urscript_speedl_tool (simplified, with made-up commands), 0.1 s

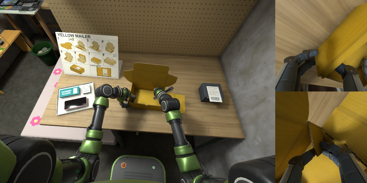R 142 796 452, 7 88 47, 57 35 -75, 0, tips 0 -8 145, 12 4 144, -12 9 147. L -50 798 387, 28 96 -3, 85 -24 47, 9, tips 0 13 143, 12 -16 144, -12 -11 144. Base. Camera 829, 0 86 52, 100 0 0

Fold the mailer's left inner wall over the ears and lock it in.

right: speedl(in_tool([0.000, 0.000, 0.000, 0.00, 0.00, 0.00]), a=5)
right: rq_move(255)
right: set_thumb([0.000, 0.000, 0.000])
right: set_index([0.000, 0.000, 0.000])
right: set_middle([0.000, 0.000, 0.000])
left: speedl(in_tool([0.002, -0.001, 0.010, 0.53, 0.42, 0.01]), a=5)
left: rq_move(255)
left: set_thumb([0.000, 0.000, 0.000])
left: set_index([0.000, 0.000, 0.000])
left: set_middle([0.000, 0.000, 0.000])
set_base([0.000, 0.000, 0.00])
